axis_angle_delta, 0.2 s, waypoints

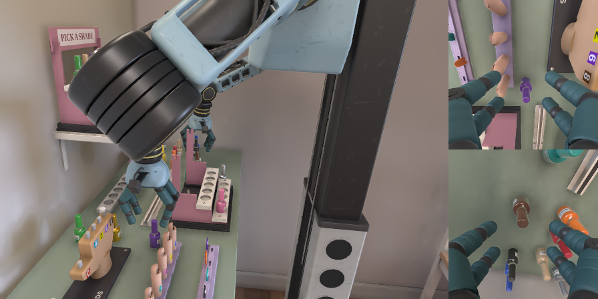R 289 -376 87, 11 -14 -98, 93 36 5, 60, tips 19 -38 131, 19 38 131, -19 38 131, -19 -38 131. L 310 129 120, 0 0 -100, 100 0 0, 50, tips 19 33 131, 19 -34 131, -19 -33 131, -19 33 131. Base. Camera 127 686 511, 5 -93 -37, -100 -8 6

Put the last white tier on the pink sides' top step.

right position: 1.9 1.6 2.7; rotation: 0.77 0.44 -0.46 6.5; gripper: 6.1; thumb: 0.0 -0.1 0.0; index: 0.0 0.0 0.0; middle: 0.0 0.0 0.0; ring: 0.0 0.0 -0.1
left position: 0.0 0.0 0.0; gripper: 5.0; thumb: 0.0 0.0 0.0; index: 0.0 0.0 0.0; middle: 0.0 0.0 0.0; ring: 0.0 0.0 0.0
base: 0.0 0.0 0.0
